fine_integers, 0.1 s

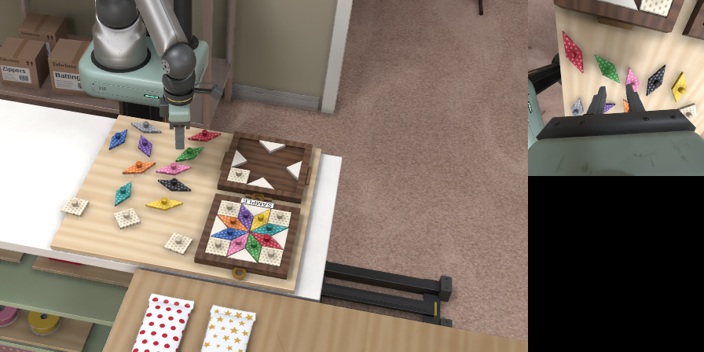R 380 257 86, 0 0 -100, 96 27 0, 36. Camera 1719 621 1265, -73 -8 -68, -17 98 7
37992,25747,8618,-18963,-25039,21,3577

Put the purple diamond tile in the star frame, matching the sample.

36665,20758,8018,-17627,-25998,22,3577
